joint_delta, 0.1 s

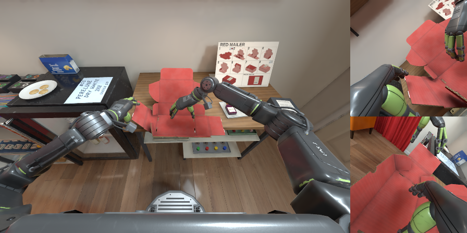R joints 69 28 -73 79 97 -66 -47, 512 -40 884, 1 1 -100, 0 100 1, 96, tips 16 -11 123, 21 106 124, 5 105 126, -12 107 122, -28 104 102. L joints 28 55 -37 136 20 -69 50, 465 197 953, 38 -5 -93, -91 18 -38, 96, tips 15 12 123, 21 -106 124, 4 -106 125, -13 -107 122, -28 -104 102. Torso joints 413. Base. Head 0 50. Camera 100 1 1378, 64 0 -77, 0 -100 0

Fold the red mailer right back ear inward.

R539521510532508479565500t499499500i500500500m500500500r500501499l500500500 L585493487469648496410500t501500500i500501500r500500500l500500499 T499 B500500500
